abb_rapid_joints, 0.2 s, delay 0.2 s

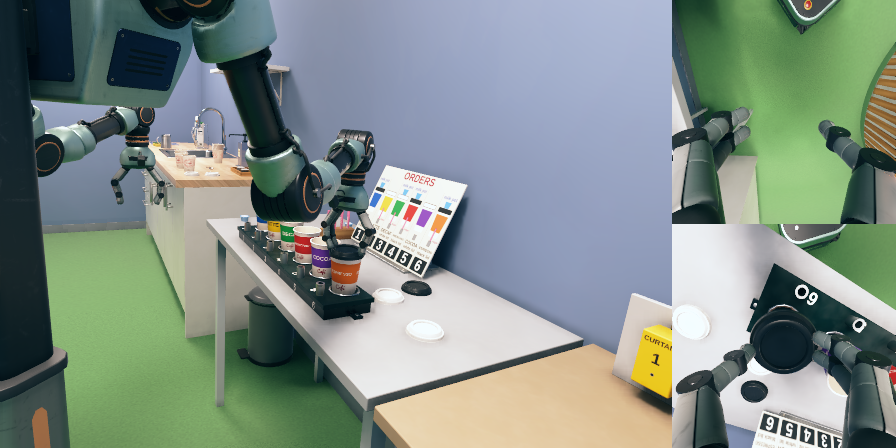R joints 19 8 88 8 -107 -79, 517 -288 154, 0 0 -100, 19 98 0, 63, tips 0 -41 146, 12 39 147, -12 39 146. L joints 21 16 89 16 -110 -42, 518 338 183, 0 1 -100, -74 67 0, 76, tips 0 48 145, 12 -46 147, -12 -46 146. Torso joints 915. Base. Camera -445 -606 459, 91 33 -24, 36 -93 7
T_ROB_R: MoveAbsJ [19.3,8.0,87.9,7.8,-107.0,-79.3], vmax, fine, tool0;
T_ROB_R: g_MoveTo 62.9;
T_ROB_R: Set_thumb [0.0,-40.7,145.5];
T_ROB_R: Set_index [11.5,39.2,146.7];
T_ROB_R: Set_middle [-11.5,39.4,146.4];
T_ROB_L: MoveAbsJ [21.0,16.0,88.8,15.5,-109.8,-42.4], vmax, fine, tool0;
T_ROB_L: g_MoveTo 76.4;
T_ROB_L: Set_thumb [0.0,47.7,145.4];
T_ROB_L: Set_index [11.5,-45.6,146.6];
T_ROB_L: Set_middle [-11.5,-45.9,146.5];
Set_torso [915.4];
Set_base [0.0,0.0,0.0];

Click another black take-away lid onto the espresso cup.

T_ROB_R: MoveAbsJ [19.1,7.7,84.1,7.5,-103.2,-79.7], vmax, fine, tool0;
T_ROB_R: g_MoveTo 48.0;
T_ROB_R: Set_thumb [0.0,-32.7,144.7];
T_ROB_R: Set_index [11.5,33.0,145.6];
T_ROB_R: Set_middle [-11.5,32.5,145.6];
T_ROB_L: MoveAbsJ [21.6,15.6,87.9,15.0,-109.7,-42.7], vmax, fine, tool0;
T_ROB_L: g_MoveTo 76.5;
T_ROB_L: Set_thumb [0.0,48.0,145.4];
T_ROB_L: Set_index [11.5,-45.1,146.6];
T_ROB_L: Set_middle [-11.5,-46.6,146.4];
